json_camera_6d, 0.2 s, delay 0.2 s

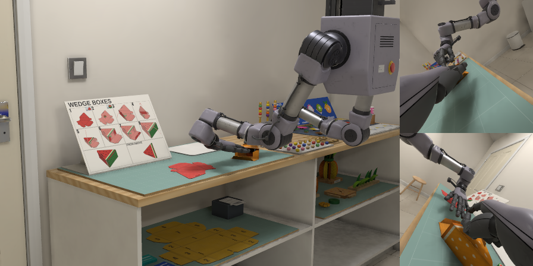R 238 60 2287, -43 90 -6, -79 -41 -46, 0, tips 33 75 97, 26 110 121, 5 40 64, -11 37 59, -27 36 54. L 128 132 2168, 22 90 37, -70 41 -59, 30, tips 56 -104 74, 30 -144 97, 5 -153 102, -20 -142 101, -44 -122 85. Base. Camera 1297, 0 -99 -17
{"right": {"position": [0.238, 0.060, 2.287], "rotation": [0.434, 0.149, -0.888, -0.792, -0.406, -0.455], "gripper": 0.000, "thumb": [0.033, 0.075, 0.097], "index": [0.026, 0.110, 0.121], "middle": [0.005, 0.040, 0.064], "ring": [-0.011, 0.037, 0.059], "little": [-0.027, 0.036, 0.054]}, "left": {"position": [0.128, 0.132, 2.168], "rotation": [0.683, 0.123, -0.720, -0.696, 0.410, -0.590], "gripper": 0.030, "thumb": [0.056, -0.104, 0.074], "index": [0.030, -0.144, 0.097], "middle": [0.005, -0.153, 0.102], "ring": [-0.020, -0.142, 0.101], "little": [-0.044, -0.122, 0.085]}, "base": [0.000, 0.000, 0.000]}

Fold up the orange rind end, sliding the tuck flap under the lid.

{"right": {"position": [0.273, 0.058, 2.300], "rotation": [0.377, 0.155, -0.913, -0.857, -0.315, -0.407], "gripper": 0.000, "thumb": [0.033, 0.078, 0.095], "index": [0.026, 0.110, 0.121], "middle": [0.005, 0.040, 0.065], "ring": [-0.011, 0.037, 0.059], "little": [-0.027, 0.036, 0.055]}, "left": {"position": [0.128, 0.132, 2.169], "rotation": [0.683, 0.124, -0.720, -0.696, 0.409, -0.590], "gripper": 0.030, "thumb": [0.056, -0.104, 0.074], "index": [0.030, -0.144, 0.096], "middle": [0.005, -0.154, 0.102], "ring": [-0.020, -0.145, 0.096], "little": [-0.044, -0.122, 0.084]}, "base": [0.000, 0.000, 0.000]}
